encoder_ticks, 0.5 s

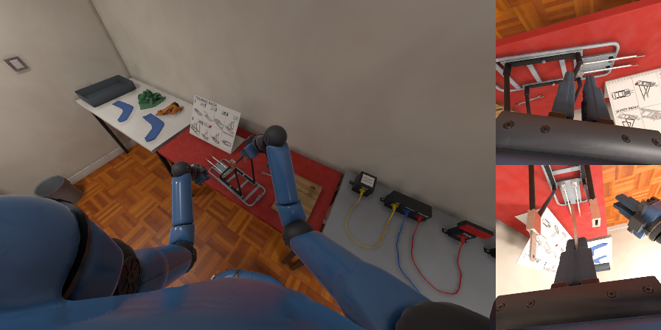R joints -26 31 101 19 -98 -24, 588 109 366, 34 52 -79, -85 53 -1, 3. L joints 19 8 100 17 -83 -65, 566 317 162, 48 -14 -86, 67 69 26, 15. Torso joints 741. Base. Camera 105 13 901, 61 10 -78, 17 -99 0
1756,2406,3194,2265,935,1772,3,2268,2140,3187,2243,1101,1307,15,741,0,0,2048

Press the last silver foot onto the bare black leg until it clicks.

1689,2440,3143,2232,986,1830,0,2267,2139,3189,2243,1101,1307,15,741,0,0,2048
